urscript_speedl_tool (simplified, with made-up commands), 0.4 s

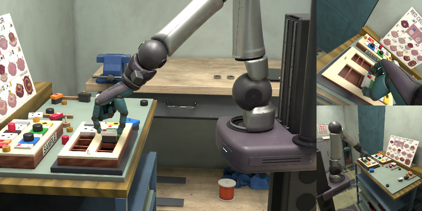R -131 459 1293, -1 100 0, -100 -1 9, 24, tips 15 20 124, 15 74 125, 7 45 63, -10 42 56, -22 41 51. Base. Camera 547, 0 29 96, 100 0 0

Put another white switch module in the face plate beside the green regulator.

speedl(in_tool([0.001, 0.000, 0.011, 0.00, 0.00, 0.00]), a=5)
rq_move(230)
set_thumb([0.000, 0.000, 0.000])
set_index([0.000, 0.000, 0.000])
set_middle([0.000, 0.000, 0.000])
set_ring([0.000, 0.000, 0.000])
set_little([0.000, 0.000, 0.000])
set_base([0.000, 0.000, 0.000])
